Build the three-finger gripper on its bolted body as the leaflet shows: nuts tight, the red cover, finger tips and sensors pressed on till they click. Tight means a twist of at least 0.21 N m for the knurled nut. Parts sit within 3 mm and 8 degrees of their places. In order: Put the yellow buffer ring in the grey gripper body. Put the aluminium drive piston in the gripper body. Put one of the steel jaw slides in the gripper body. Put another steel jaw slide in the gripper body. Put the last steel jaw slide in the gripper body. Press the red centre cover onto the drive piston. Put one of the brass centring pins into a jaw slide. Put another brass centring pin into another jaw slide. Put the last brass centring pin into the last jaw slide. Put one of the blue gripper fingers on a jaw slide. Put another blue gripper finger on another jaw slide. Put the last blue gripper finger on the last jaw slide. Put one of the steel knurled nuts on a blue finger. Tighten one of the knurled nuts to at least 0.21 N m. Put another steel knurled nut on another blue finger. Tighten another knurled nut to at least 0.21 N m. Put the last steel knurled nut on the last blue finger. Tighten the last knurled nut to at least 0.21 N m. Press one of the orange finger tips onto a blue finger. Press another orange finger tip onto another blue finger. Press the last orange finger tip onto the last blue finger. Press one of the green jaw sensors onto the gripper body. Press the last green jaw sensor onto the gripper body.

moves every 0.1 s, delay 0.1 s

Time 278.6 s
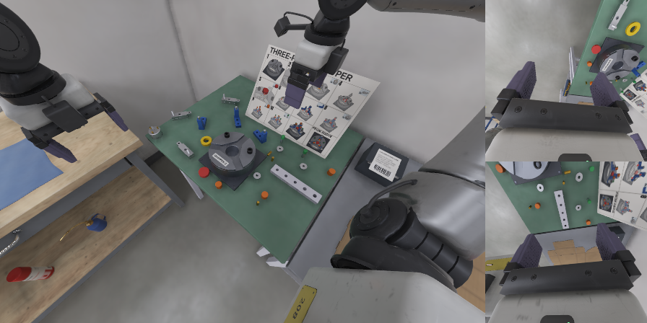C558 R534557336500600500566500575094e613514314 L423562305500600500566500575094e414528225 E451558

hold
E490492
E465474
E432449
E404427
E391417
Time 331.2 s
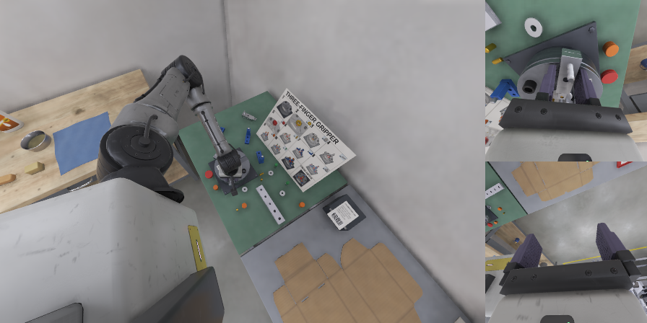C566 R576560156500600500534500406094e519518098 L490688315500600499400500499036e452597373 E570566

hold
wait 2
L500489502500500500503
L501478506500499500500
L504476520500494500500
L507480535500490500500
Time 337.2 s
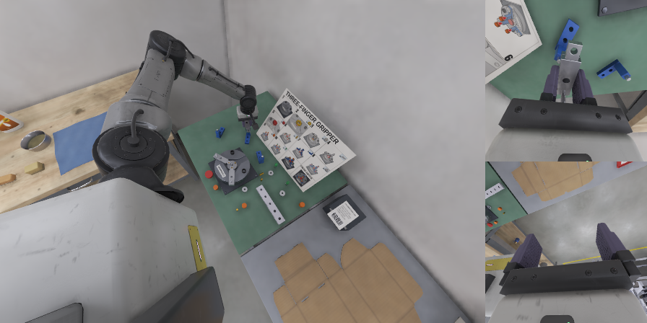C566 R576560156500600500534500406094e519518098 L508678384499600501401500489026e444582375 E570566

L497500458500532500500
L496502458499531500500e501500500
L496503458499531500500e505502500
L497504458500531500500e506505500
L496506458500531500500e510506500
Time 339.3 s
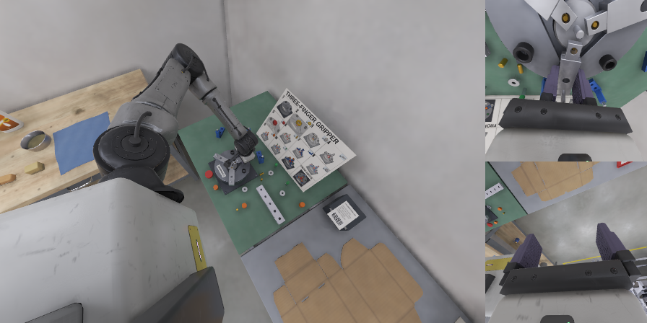C566 R576560156500600500534500406094e519518098 L504686340495599509449490585026e455590375 E570566

L500502501492500496500
L500504501494500496500
L500505501497500498500
hold
L500500500
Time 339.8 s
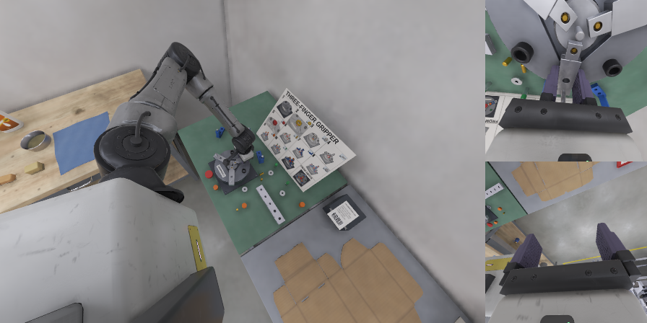C566 R576560156500600500534500406094e519518098 L504689340500600500449500586026e452589375 E570566

hold
hold
L500500500500500500510
hold
hold
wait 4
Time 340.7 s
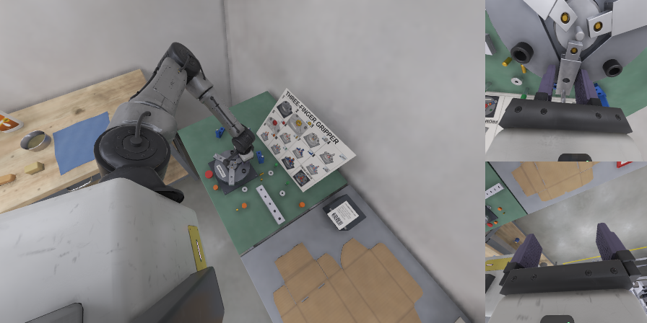C566 R576560156500600500534500406094e519518098 L504689340500600500449500586036e452589375 E570566

hold
L500490500500500500519
L498479499
L486475496500501500500
L473477491500503500500
L462482487500504500500
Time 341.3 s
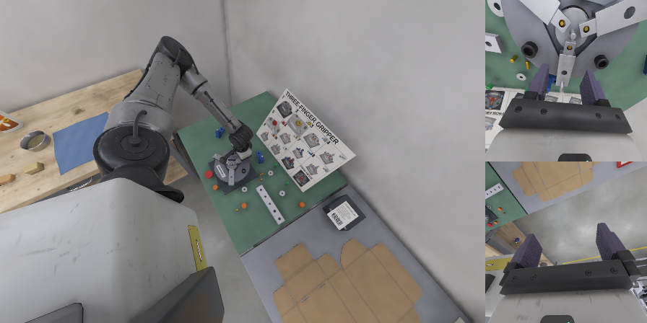C566 R576560156500600500534500406094e519518098 L500680339500600500450500587055e447586375 E570566

L458487486500504500500
L456491485500504500500
L455495484499505501500
L454502484499505501500
L456509485500504500500
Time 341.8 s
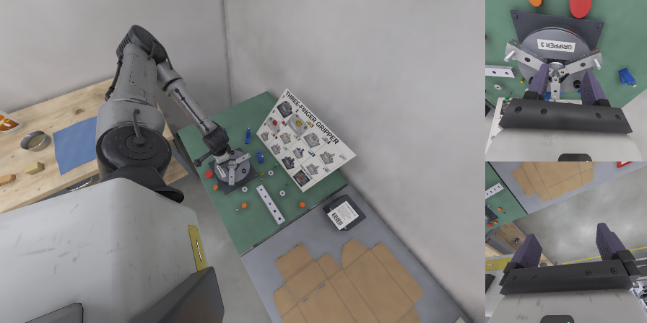C566 R576560156500600500534500406094e519518098 L474675329500600500458500591055e427577372 E570566

L459518486500504500500
L465527488500503500500
L475535491500502501500
L483538494499502501500
L491532497
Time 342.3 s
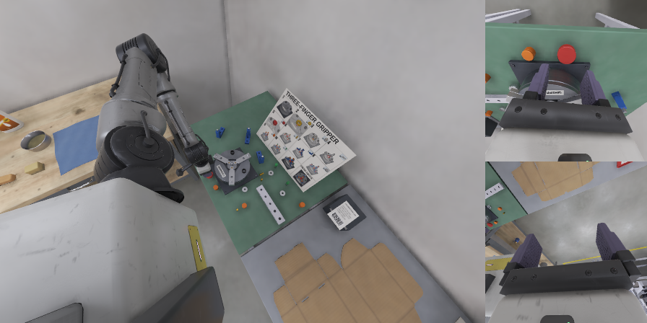C566 R576560156500600500534500406094e519518098 L458688324500600500463500593055e429581372 E570566

L497523499
L500512500
L500504500
hold
hold
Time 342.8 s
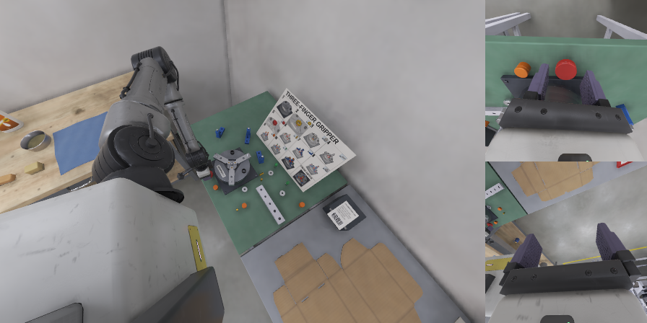C566 R576560156500600500534500406094e519518098 L456697323499600499464500593055e434589372 E570566

L501510501
L501519502501501499500
L501517501
L500509500500500500500
L500504500
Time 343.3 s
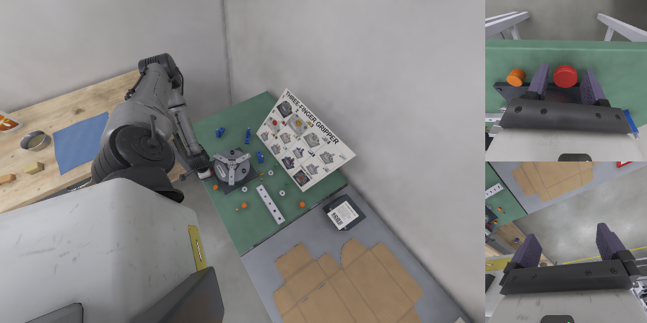C566 R576560156500600500534500406094e519518098 L456703324500600500464500593055e437593372 E570566

hold
hold
hold
L500500500500500500473
hold
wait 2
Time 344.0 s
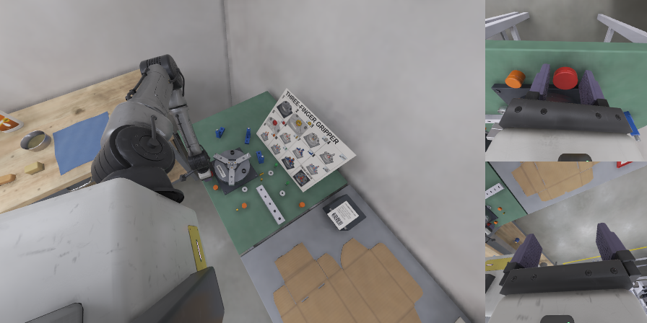C566 R576560156500600500534500406094e519518098 L456704324500600500464500593042e437594372 E570566

hold
hold
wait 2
R500498500 L500497500
R500491500e500491500 L500491500e501490500
R500482500e500481500 L500483501e502482500
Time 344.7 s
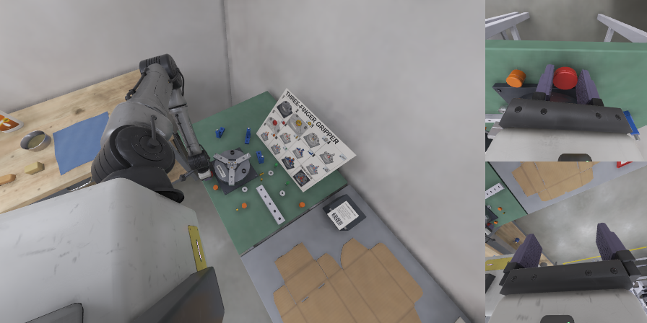C566 R576560156500600500534500406094e519518098 L456703324500600500464500593040e437594372 E570566

R500477500e500477500 L500478501e501477500
R500478500e500478500 L499477500e500478500
R500481500e500480500 L499480499e501480500
R500488500e500486500 L500488500e501488500
hold
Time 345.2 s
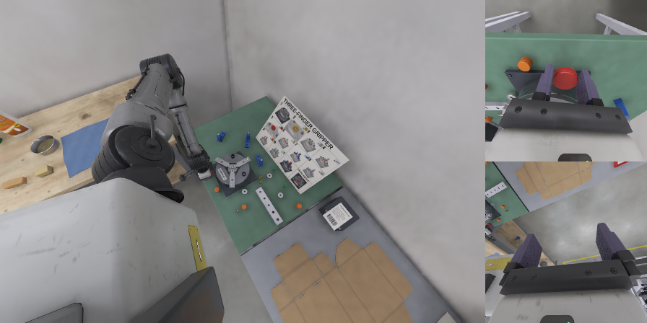C566 R570557153500600500533500406094e512515095 L452700322500600500465500594040e434591370 E570566

R500500500
hold
hold
hold
L502489500500499500500
L506479501500497500500
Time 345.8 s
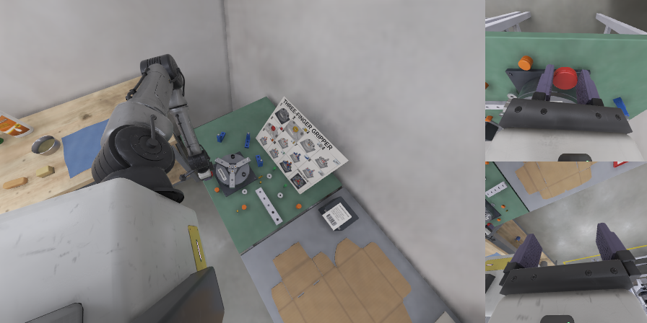C565 R575561156500600500533500406094e518518098 L457704325500600500465500594040e438593373 E570566

L517475504500492500500
L530476506500486500500
L540480507500482500500
L543485508500480500500
L544491507500480500500
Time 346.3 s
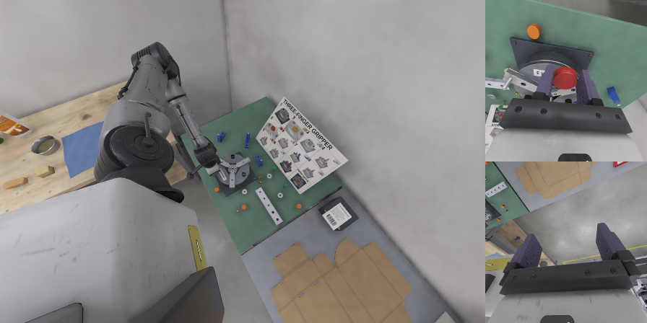C565 R575561156500600500533500406094e518518098 L472691328500600500444500583040e439588375 E570566

L542496507501481500500
L533502506501485500500
L522507504500490500500
L511506502500495499500
hold
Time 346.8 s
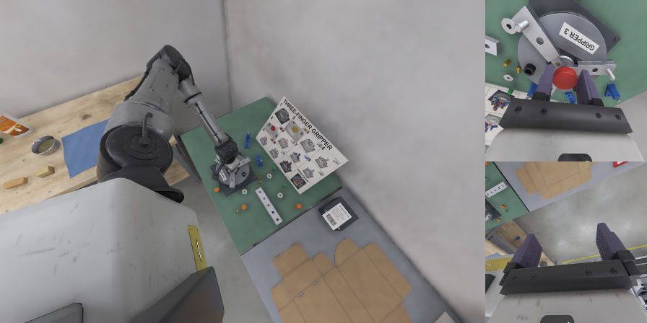C565 R575561156500600500533500406094e518518098 L489691330499600500424499565040e446591375 E570566

hold
hold
L499502501
L499505501500500501500
L500507500
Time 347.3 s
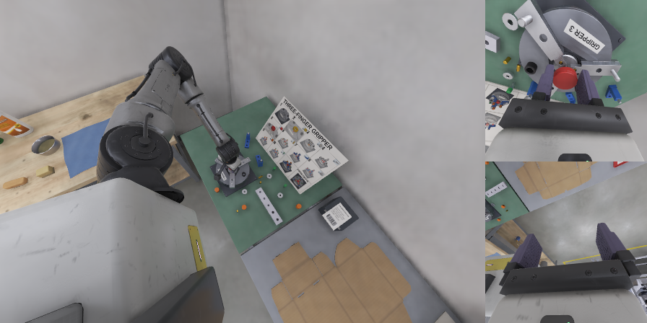C565 R575561156500600500533500406094e518518098 L490692331500600500423500564040e447592375 E570566

L500506500
L500506500
L500506500
L500507500
L500507500
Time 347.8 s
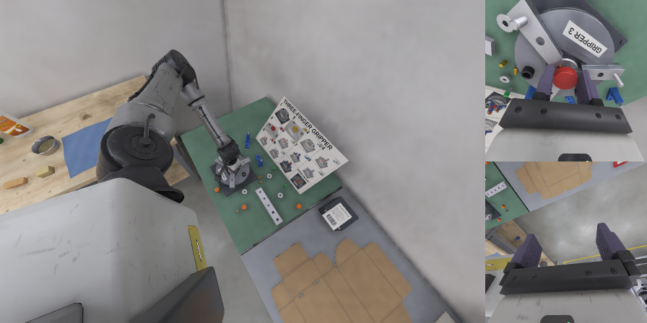C565 R575561156500600500533500406094e518518098 L490696331499600500423499564040e449594374 E570566

L500508500
hold
hold
L499502500
L499498500
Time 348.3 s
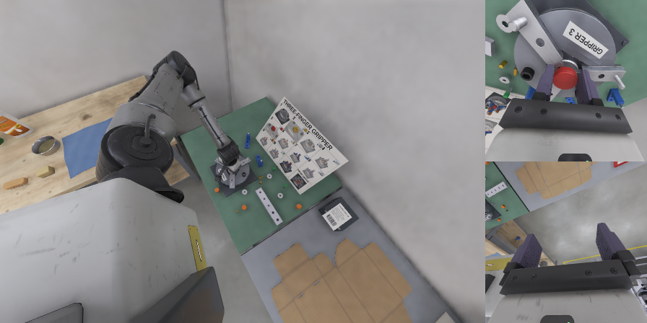C565 R575561156500600500533500406094e518518098 L490696331500600500423500564040e449595374 E570566

L500497500
hold
hold
L500498500500500500510
hold
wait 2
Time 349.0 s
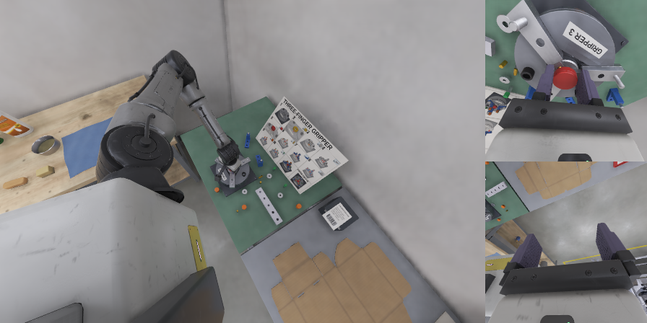C565 R575561156500600500533500406094e518518098 L489696331500600500423500564040e449594374 E570566

hold
hold
hold
hold
L504491499
L511483497500499500500
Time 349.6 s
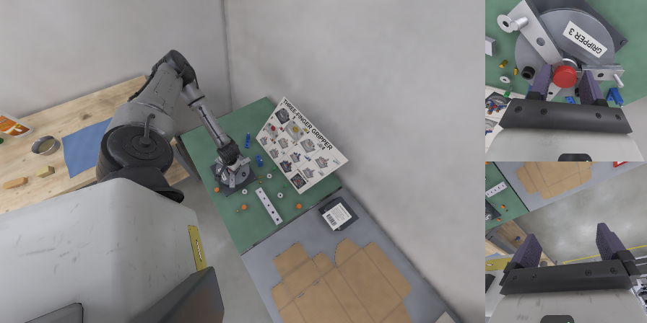C565 R575561156500600500533500406094e518518098 L490694330500600500423500564050e448593375 E570566

L525484493500496500500e515499501
L539490488500495500500e530508499
L548496486500494500500e538513497
L549502485500494500500
L548510486500494500500
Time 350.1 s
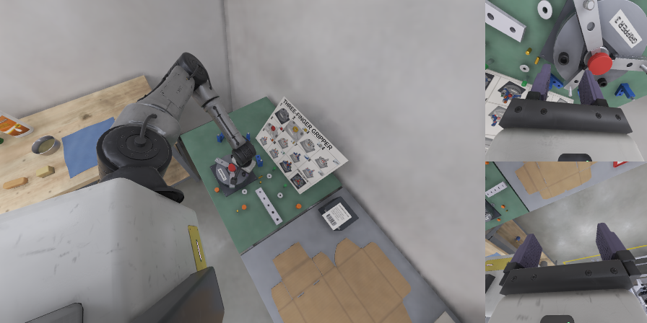C565 R575561156500600500533500406094e518518098 L508689325500600500418500557050e459596374 E570566

L546518486500494500500
L537528489500495500500
L528534492500497500500
L515532495500498500500
L506525498
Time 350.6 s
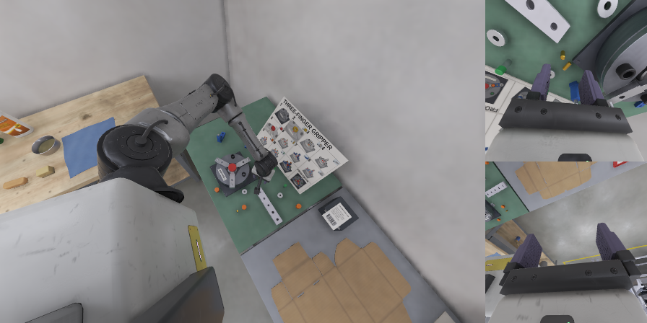C565 R575561156500600500533500406094e518518098 L529704319499600500413499550050e481611365 E570566

L500514500
hold
hold
hold
L501506501500500499473
L501512501
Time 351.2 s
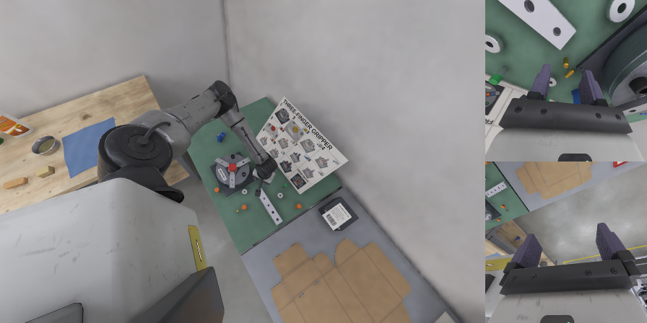C565 R575561156500600500533500406094e518518098 L529708319499600500413499549050e482612363 E570566

L500515500
L500515500
L500511500
L500507500
L500504500
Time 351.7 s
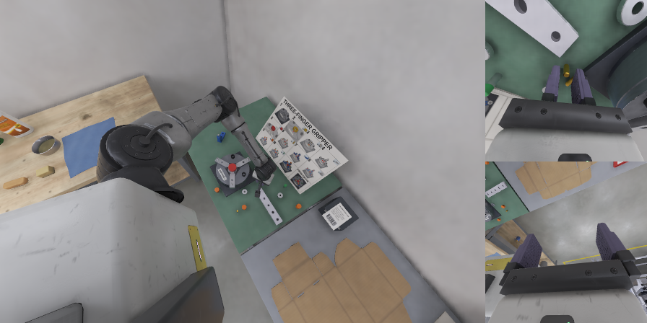C565 R575561156500600500533500406094e518518098 L529715319500600500413500549023e483616361 E570566

hold
hold
hold
L500500500500500500477
hold
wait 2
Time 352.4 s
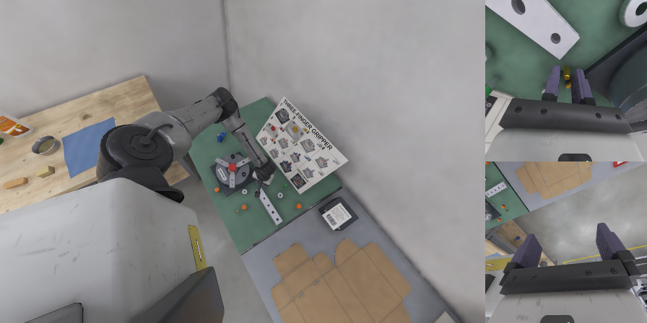C565 R575561156500600500533500406094e518518098 L529716319500600500413500549018e483617361 E570566

hold
hold
hold
hold
L499489500
L497477500
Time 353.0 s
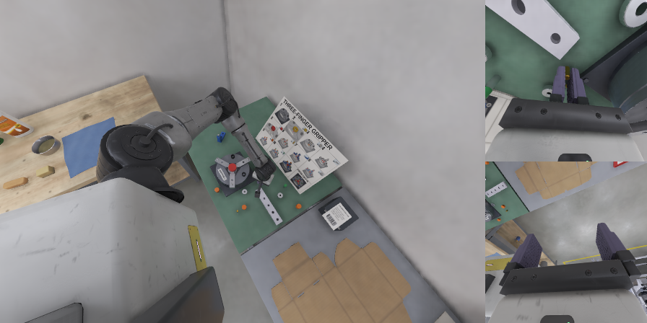C565 R575561156500600500533500406094e518518098 L529714318500600500413500549008e483616361 E570566

L491468501500499500500e491480514
L484463500500498500500
L474465499500496500500
L465470498500495501500
L457478498500494501500
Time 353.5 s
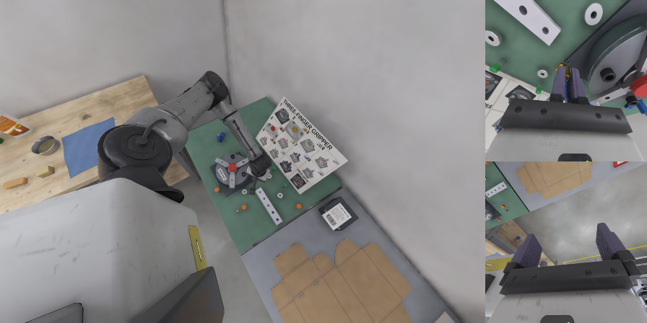C565 R575561156500600500533500406094e518518098 L518696318500600500411500545008e472605369 E570566

L454487498500494500500
L453495497499494500500
L456500498499494500500
L465503499500495500500
L475504499500497501500
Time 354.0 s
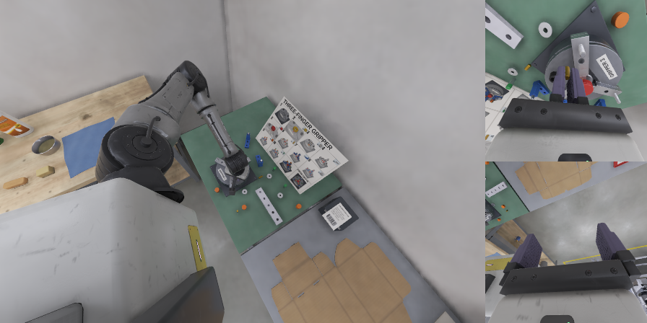C565 R575561156500600500533500406094e518518098 L496693318501600500406501535008e457601372 E570566

L488503499
hold
hold
L501503500
L501506499
L501508499
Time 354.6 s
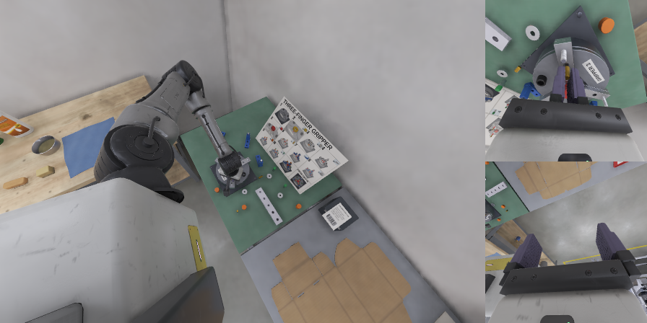C565 R575561156500600500533500406094e518518098 L491695317500600500406500534008e454602372 E570566

L500508500
L500508500
L500509499
L500504500
hold
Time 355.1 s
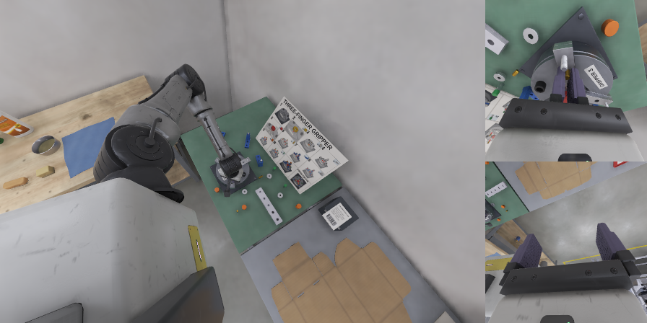C565 R575561156500600500533500406094e518518098 L492698317500600500406500534008e455604372 E570566

hold
L500501500500500499510
hold
hold
hold
hold
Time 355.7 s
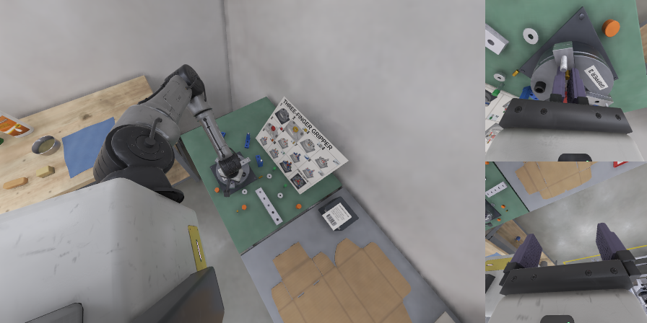C565 R575561156500600500533500406094e518518098 L492698317501600500406501534012e454604372 E570566

hold
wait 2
L500489499500500500505
L500478498
L501469494
L502467487500501501500
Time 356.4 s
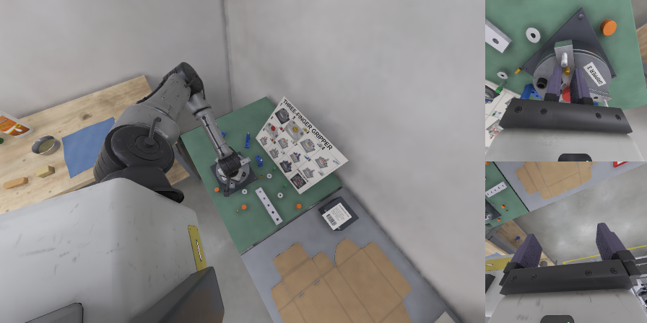C565 R575561156500600500533500406094e518518098 L492694317501600500406501534018e453601372 E570566

L504478473500504500500e516504499
L506494462500505500500
L507511458500505500500
L505522460500505500500
L505529463500505500500
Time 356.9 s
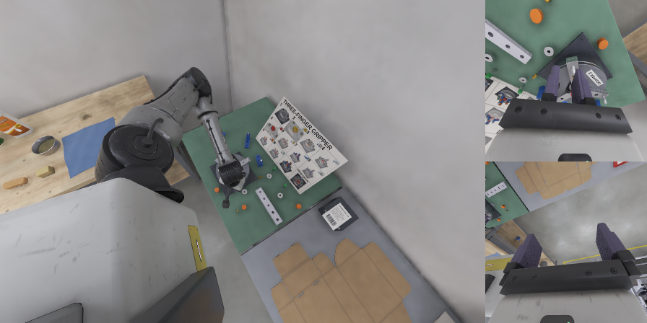C565 R575561156500600500533500406094e518518098 L494687301501600500408501540023e463608370 E570566

L505531465500505500500
L504531468500504500500
L504530472500504500500
L503524478500503500500
L502517485500502500500
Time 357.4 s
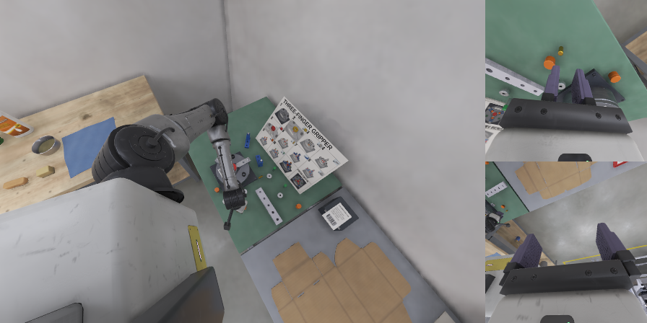C565 R575561156500600500533500406094e518518098 L497705282500600500413500548023e477629354 E570566

L501509492
hold
hold
hold
L500506501
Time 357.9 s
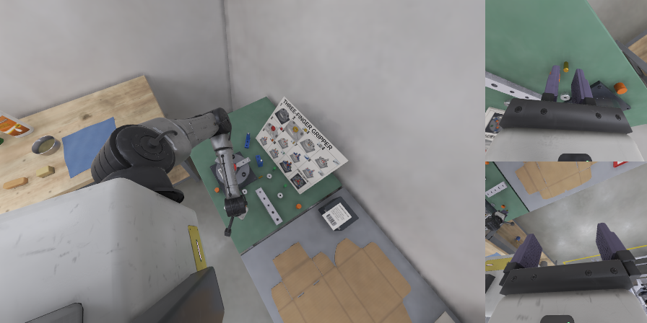C565 R575561156500600500533500406094e518518098 L497708279500600500413500549023e478631352 E570566

L500513502
L499515501
L499514500
L500511500
L500508500
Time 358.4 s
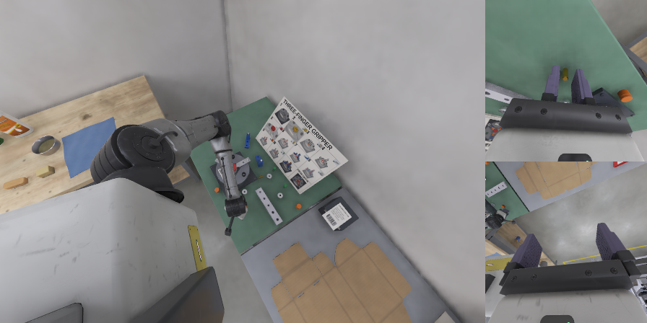C565 R575561156500600500533500406094e518518098 L497715279500600500413500549023e477633350 E570566

L500504500
hold
hold
L500500500500500500477
hold
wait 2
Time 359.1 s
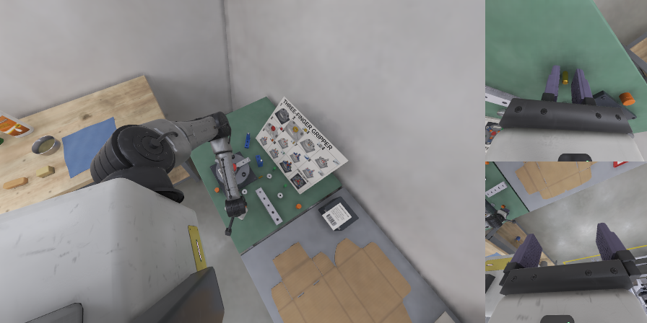C565 R575561156500600500533500406094e518518098 L497716279500600500413500549019e477633350 E570566

hold
hold
hold
hold
L500489501
L500477502500499500500
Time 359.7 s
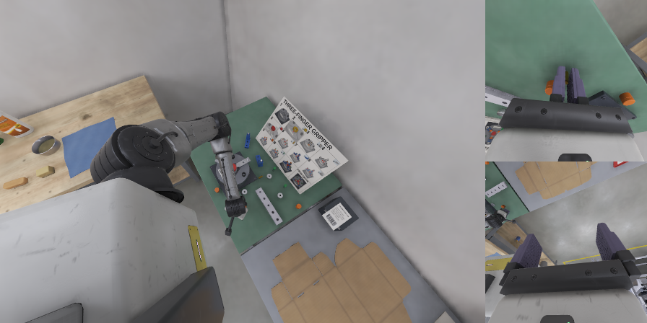C565 R575561156500600500533500406094e518518098 L497716279500600500413500549008e477633350 E570566

L498468507500495500500
L496463512500491500500e492481518
L493462519500486500500
L492464525500481500500
L489469531500477501500
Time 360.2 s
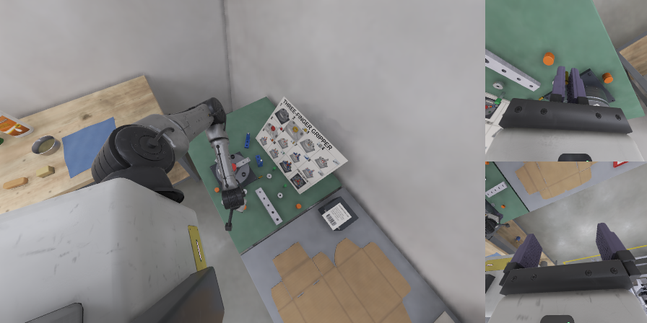C565 R575561156500600500533500406094e518518098 L494695287501600500405501530008e470622361 E570566

L489474535500475501500
L488480537500473500500
L487484539500471500500
L487488540500471500500
L488492540500471500500
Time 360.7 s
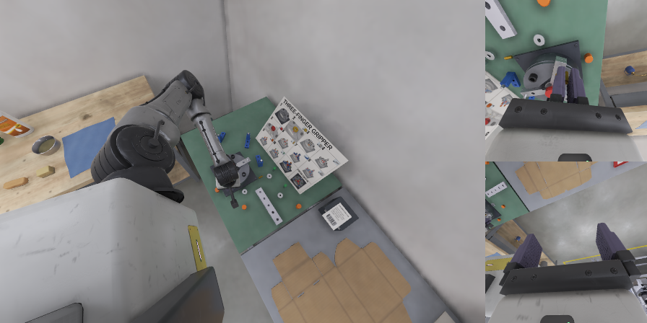C565 R575561156500600500533500406094e518518098 L488685306500600500401500483008e454608370 E570566

L487496540500470500500
L487499541500470500500
L486503541500470500500
L487507539500471500500
L488514536500473500500
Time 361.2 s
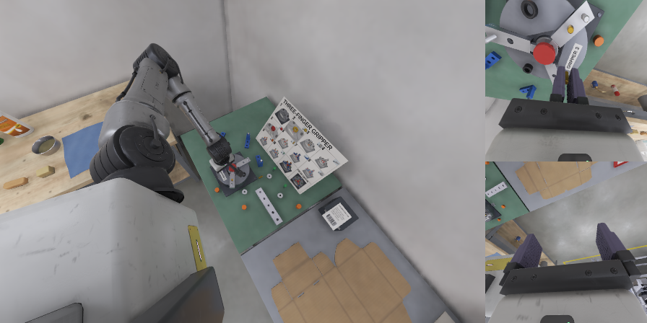C565 R575561156500600500533500406094e518518098 L481684328500600500426500432008e437589374 E570566

L490519532500477500500
L494520521501485500500
L497518511501492500500
L499511504500497500500
hold
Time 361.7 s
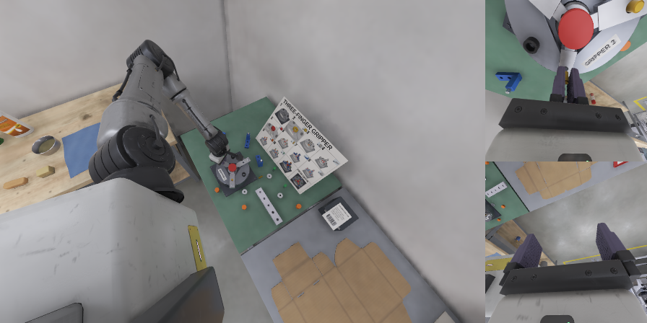C565 R575561156500600500533500406094e518518098 L478694340500600500451500413008e434587374 E570566

hold
hold
L500503499
L501507499
L501508499
L500507500
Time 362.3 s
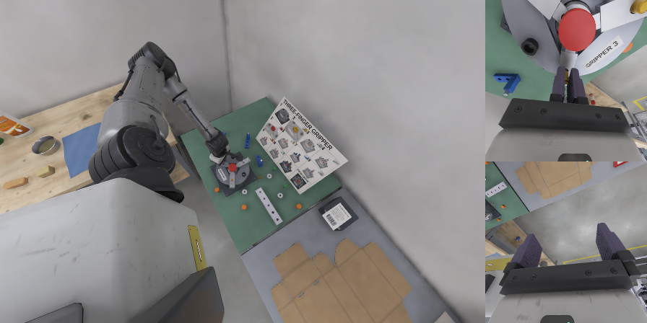C565 R575561156500600500533500406094e518518098 L478695340500600500450500413008e434588374 E570566

L500507500
L500508500
hold
hold
L500501500500500500510
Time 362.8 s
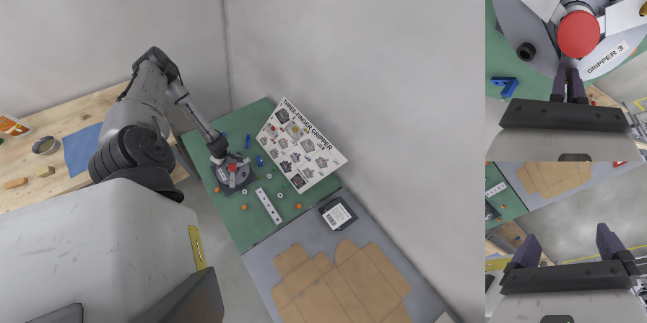C565 R575561156500600500533500406094e518518098 L478699340500600500450500413008e436591373 E570566

hold
hold
hold
hold
hold
L502491499500498500504
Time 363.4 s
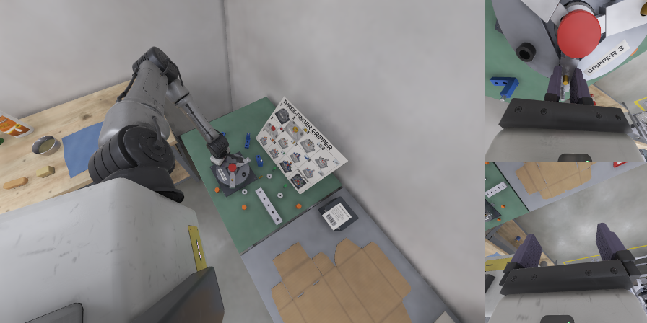C565 R575561156500600500533500406094e518518098 L478699340500600500450500413018e436591373 E570566

L507482498500496500500
L516480497500491500500
L525483494500485500500
L532490491500481500500
L535497490500479500500e522517500
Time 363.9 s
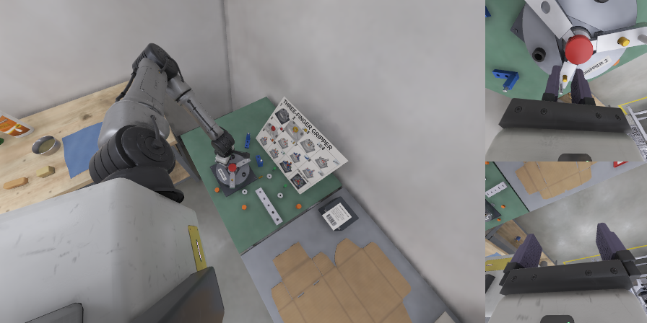C565 R575561156500600500533500406094e518518098 L488690337500600500470500405022e438591374 E570566

L536502491500479500500e524520499
L536504491500479500500e525520498
L535507491500479500500
L536510491500479500500
L535512491500480500500
